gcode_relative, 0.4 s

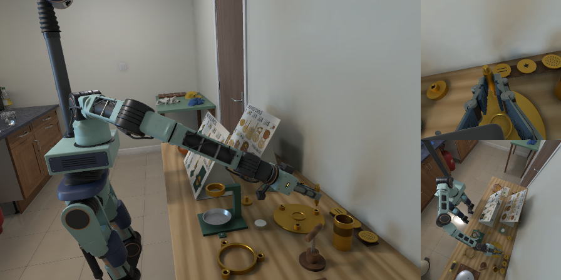R 765 -368 90, 84 8 -53, 9 -100 1, 14. Base. Camera 290 -1101 565, 17 93 -31, 98 -20 -6

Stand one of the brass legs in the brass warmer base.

G91 G1 X-0.8 Y-0.3 Z-0.5 A0.0 B0.0 C0.0 S0.3
